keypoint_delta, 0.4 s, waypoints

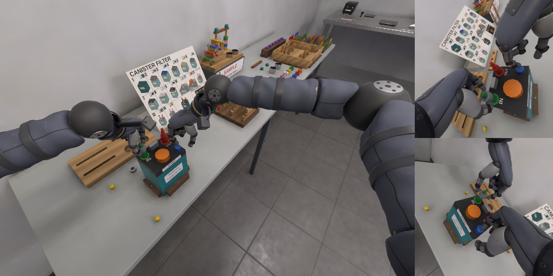R -78 429 397, 0 100 -1, -98 0 18, 17, tips 15 24 124, 15 70 125, 7 43 74, -10 40 66, -22 39 60. L -208 421 374, 0 100 0, -1 0 -100, 19, tips 15 -23 124, 15 -71 125, 6 -44 71, -10 -41 64, -21 -38 58. Base. Head -6 46. Camera 622, 0 72 70, 100 0 0

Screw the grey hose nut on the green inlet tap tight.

R500500500505500500496500502t500501500i500500500m500500499l500500500 L499500501512499497489499503t500500500i500500500m500500503r500500502l500500502 B500500500 E499500
